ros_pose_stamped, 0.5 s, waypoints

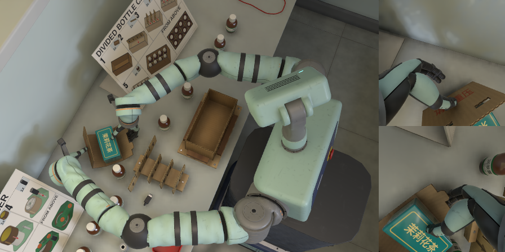R 616 119 32, 42 62 -67, -50 -46 -73, 48, tips 13 9 104, 18 70 105, 4 70 105. L 711 229 54, -7 -76 -65, -60 -49 63, 45, tips 13 -11 104, 17 -68 105, 3 -69 105. Base. Camera 215 419 1326, 14 -32 -94, -91 -41 0
right_pose: {position: {x: 0.6164, y: 0.1187, z: 0.0323}, orientation: {x: -0.850, y: 0.334, z: -0.088, w: 0.396}}
right_gripper: {position: 0.0482}
right_thumb: {thumb_x: 0.0127, thumb_y: 0.0090, thumb_z: 0.1045}
right_index: {index_x: 0.0177, index_y: 0.0698, index_z: 0.1051}
right_middle: {middle_x: 0.0035, middle_y: 0.0697, middle_z: 0.1049}
left_pose: {position: {x: 0.7105, y: 0.2288, z: 0.0544}, orientation: {x: 0.857, y: -0.302, z: 0.104, w: 0.405}}
left_gripper: {position: 0.0449}
left_thumb: {thumb_x: 0.0128, thumb_y: -0.0108, thumb_z: 0.1044}
left_index: {index_x: 0.0174, index_y: -0.0680, index_z: 0.1050}
left_middle: {middle_x: 0.0034, middle_y: -0.0685, middle_z: 0.1051}
base: {forward: 0.0000, left: 0.0000, turn_left: 0.000}

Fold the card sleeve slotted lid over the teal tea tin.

right_pose: {position: {x: 0.6172, y: 0.1195, z: 0.0261}, orientation: {x: -0.853, y: 0.337, z: -0.085, w: 0.390}}
right_gripper: {position: 0.0330}
right_thumb: {thumb_x: 0.0166, thumb_y: 0.0172, thumb_z: 0.1045}
right_index: {index_x: 0.0178, index_y: 0.0719, index_z: 0.1051}
right_middle: {middle_x: 0.0035, middle_y: 0.0704, middle_z: 0.1055}
left_pose: {position: {x: 0.6775, y: 0.1968, z: 0.0537}, orientation: {x: 0.859, y: -0.302, z: 0.106, w: 0.399}}
left_gripper: {position: 0.0454}
left_thumb: {thumb_x: 0.0125, thumb_y: -0.0107, thumb_z: 0.1042}
left_index: {index_x: 0.0176, index_y: -0.0677, index_z: 0.1052}
left_middle: {middle_x: 0.0033, middle_y: -0.0688, middle_z: 0.1049}
